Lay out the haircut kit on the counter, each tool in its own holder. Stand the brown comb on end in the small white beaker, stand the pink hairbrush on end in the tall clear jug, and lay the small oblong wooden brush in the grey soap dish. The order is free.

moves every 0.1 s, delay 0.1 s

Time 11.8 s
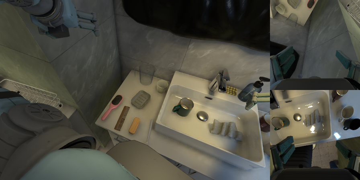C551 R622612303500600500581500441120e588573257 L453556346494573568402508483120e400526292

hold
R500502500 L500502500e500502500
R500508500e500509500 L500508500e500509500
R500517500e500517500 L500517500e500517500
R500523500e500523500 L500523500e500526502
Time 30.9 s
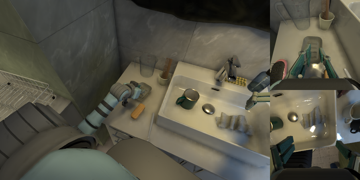C551 R622612303500600500581500441120e588573257 L507649361541568560582500443034e444624281

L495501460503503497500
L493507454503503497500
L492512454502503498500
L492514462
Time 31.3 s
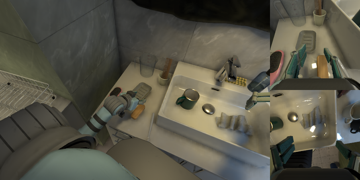C551 R622612303500600500581500441120e588573257 L504651343546564561580500440057e437624262

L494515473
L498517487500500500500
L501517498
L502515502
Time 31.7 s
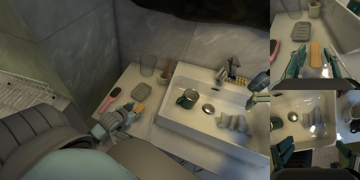C551 R622612303500600500581500441120e588573257 L503658334546564562580500440057e437623253

L502511503
L501505501
hold
hold
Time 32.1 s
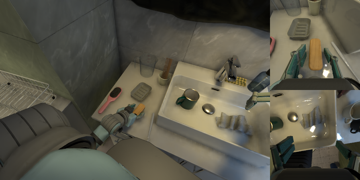C551 R622612303500600500581500441120e588573257 L503662335546564561580500440057e438624253

L500500500500500500468
hold
hold
hold
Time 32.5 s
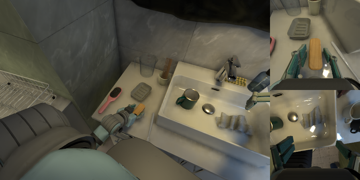C551 R622612303500600500581500441120e588573257 L503662335546564561580500440040e438624253

hold
hold
hold
hold
L503493499
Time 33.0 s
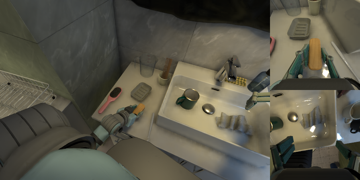C551 R622612303500600500581500441120e588573257 L503662335546564561580500440037e438624253

L507485500499501499500
L512479507499502498500
L514475517499503498500
L511478531500502498500
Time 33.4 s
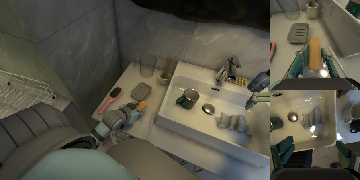C551 R622612303500600500581500441120e588573257 L508653339549564559578498438037e440625260

L507484542500500499500
L503491547501498500500
L500497547501496501500
L498502544502495501500
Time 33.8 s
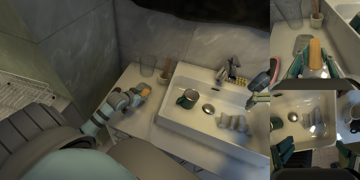C552 R622612303500600500581500441120e588573257 L510649358548564560579497439037e443624278

L497505538502495502500
L497506527
L498506516501498501500
L499504508
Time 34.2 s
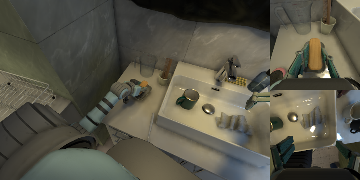C551 R622612303500600500581500441120e588573257 L509651371545564563582499443037e447622287

hold
hold
hold
L500505499
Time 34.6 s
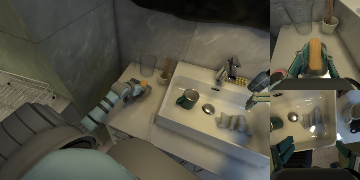C551 R622612303500600500581500441120e588573257 L509652371544563564582500443037e448622287

L500510499
L500513499
L500512499
L500509500
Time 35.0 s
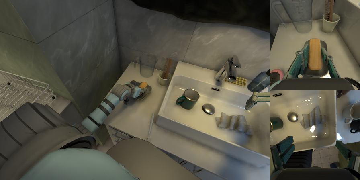C551 R622612303500600500581500441120e588573257 L509657371544563564582500443037e449623286

L499506500500500500512
hold
L500501499
hold
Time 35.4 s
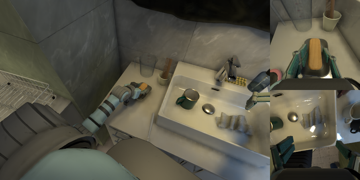C551 R622612303500600500581500441120e588573257 L509659371544563564582500443050e449623285

hold
hold
L498493498
L496486496
L488483491500499500500
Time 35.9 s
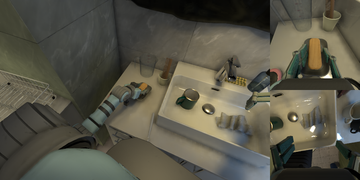C551 R622612303500600500581500441120e588573257 L508657370544563564582500443050e447623285

L479481487501498500497
L469482483502496500500
L461484480502495500500
L458489478502495500500
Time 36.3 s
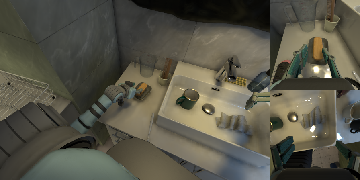C551 R622612303500600500581500441120e588573257 L498649364541562566585501447047e431619281

L456495477502496502500
L456501478502497503500
L456506479502498504500
L456510478502499506500
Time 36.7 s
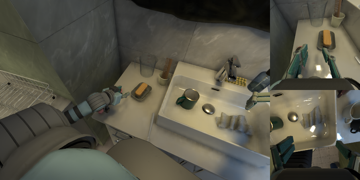C551 R622612303500600500581500441120e588573257 L479647354536561570587504452047e408603278

L457513478502499507500
L460514480502500508500
L464514482502501507500
L473510486501500505500
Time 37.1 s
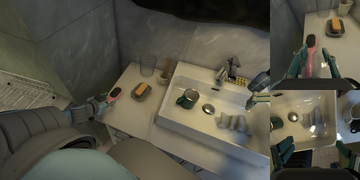C551 R622612303500600500581500441120e588573257 L461653345530563572586514452047e397588276

L482506491
L490503496
hold
L500500500
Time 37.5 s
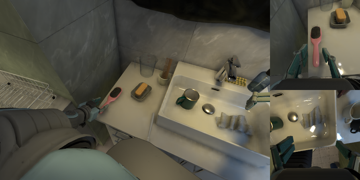C551 R622612303500600500581500441120e588573257 L455655342528563572586517452047e395585276

hold
L500501499
L499506500
L499511501500501500500
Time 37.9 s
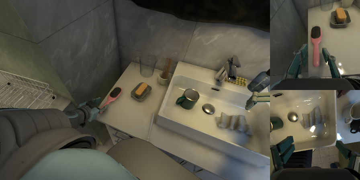C551 R622612303500600500581500441120e588573257 L455656342528563572586517452047e395586275

L500516501
L500517501
L500514500
L500509500
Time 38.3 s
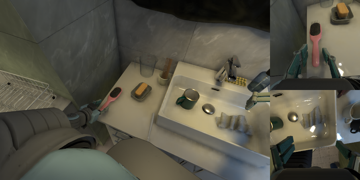C551 R622612303500600500581500441120e588573257 L455663343528563572586517451047e399594269

L501504500
hold
hold
L500500499500500500468
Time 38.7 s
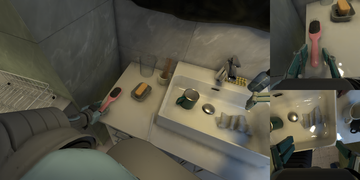C551 R622612303500600500581500441120e588573257 L455664343528563572586517451047e400596268

hold
hold
hold
hold
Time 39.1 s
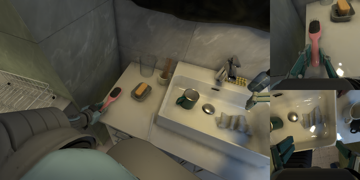C551 R622612303500600500581500441120e588573257 L455664342528563572586517451026e400596268

hold
hold
hold
L503495503
L506490505499499499500
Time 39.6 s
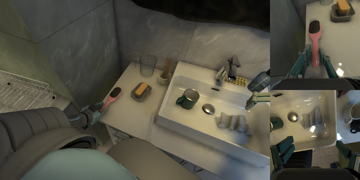C551 R622612303500600500581500441120e588573257 L455664343528563572586517451026e400595269

L510486507498497496500
L514483509497495492500
L515482510496493489500
L514483510495492488500
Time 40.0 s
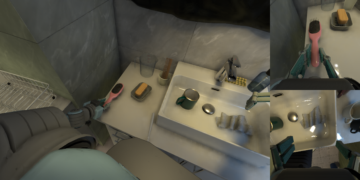C551 R622612303500600500581500441120e588573257 L460657346529564571590506457026e399593275

L514482510494491487500
L514481510493491486500
L515481511493491485500
L515481512493490486500
